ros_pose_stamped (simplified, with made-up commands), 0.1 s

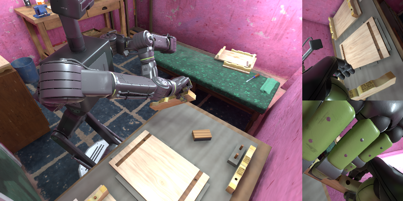R 506 22 276, 54 25 -80, -5 96 26, 19, tips 14 27 125, 24 61 125, 6 61 125, -10 44 56, -22 42 51. L 374 18 276, 43 27 -86, -6 96 27, 63, tips 15 -8 124, 21 -86 126, 4 -86 125, -12 -86 122, -27 -88 109. Base. Camera 545 -572 797, -23 69 -69, 95 32 1
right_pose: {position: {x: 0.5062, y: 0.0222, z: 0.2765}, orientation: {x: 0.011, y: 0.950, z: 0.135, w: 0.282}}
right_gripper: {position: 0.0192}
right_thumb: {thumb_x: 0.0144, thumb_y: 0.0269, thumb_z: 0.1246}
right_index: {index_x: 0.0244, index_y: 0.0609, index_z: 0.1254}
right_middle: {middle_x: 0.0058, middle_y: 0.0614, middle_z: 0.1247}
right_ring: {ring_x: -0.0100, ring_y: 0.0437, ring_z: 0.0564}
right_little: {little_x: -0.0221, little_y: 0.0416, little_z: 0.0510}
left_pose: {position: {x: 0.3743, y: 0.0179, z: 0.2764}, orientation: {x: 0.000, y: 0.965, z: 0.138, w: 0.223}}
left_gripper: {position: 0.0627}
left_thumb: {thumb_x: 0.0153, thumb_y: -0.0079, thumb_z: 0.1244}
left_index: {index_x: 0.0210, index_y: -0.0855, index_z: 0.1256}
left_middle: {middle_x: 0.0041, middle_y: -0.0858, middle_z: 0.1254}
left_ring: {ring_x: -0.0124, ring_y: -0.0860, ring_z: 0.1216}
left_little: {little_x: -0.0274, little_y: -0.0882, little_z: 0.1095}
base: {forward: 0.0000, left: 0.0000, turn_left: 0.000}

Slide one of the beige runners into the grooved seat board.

right_pose: {position: {x: 0.5060, y: 0.0234, z: 0.2770}, orientation: {x: 0.012, y: 0.950, z: 0.135, w: 0.281}}
right_gripper: {position: 0.0044}
right_thumb: {thumb_x: 0.0161, thumb_y: 0.0578, thumb_z: 0.1127}
right_index: {index_x: 0.0221, index_y: 0.0479, index_z: 0.1205}
right_middle: {middle_x: 0.0054, middle_y: 0.0520, middle_z: 0.1210}
right_ring: {ring_x: -0.0100, ring_y: 0.0427, ring_z: 0.0565}
right_little: {little_x: -0.0218, little_y: 0.0416, little_z: 0.0509}
left_pose: {position: {x: 0.3869, y: 0.0227, z: 0.2673}, orientation: {x: 0.002, y: 0.965, z: 0.137, w: 0.224}}
left_gripper: {position: 0.0628}
left_thumb: {thumb_x: 0.0152, thumb_y: -0.0078, thumb_z: 0.1244}
left_index: {index_x: 0.0210, index_y: -0.0857, index_z: 0.1257}
left_middle: {middle_x: 0.0041, middle_y: -0.0860, middle_z: 0.1253}
left_ring: {ring_x: -0.0125, ring_y: -0.0854, ring_z: 0.1216}
